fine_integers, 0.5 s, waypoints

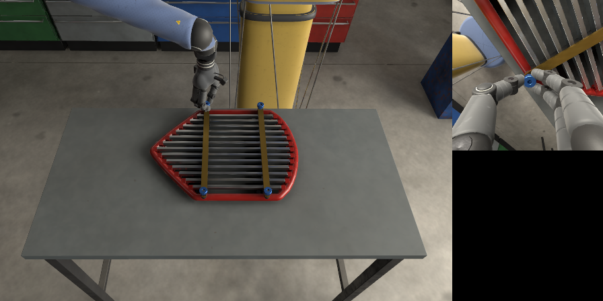R 345 -298 920, 1 -1 -100, 82 -57 1, 9, tips 0 -16 176, 15 16 178, -15 16 178. Base. Camera 1266 -232 1881, -59 1 -81, -1 100 1
34496,-29804,92039,27764,14498,110,925,0,-1586,17586,1517,1609,17764,-1517,1571,17775,0,0,0

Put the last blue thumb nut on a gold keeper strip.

34742,-29612,92000,31348,1894,120,0,0,1118,16146,1517,-615,16721,-1517,-710,16787,3,4,3
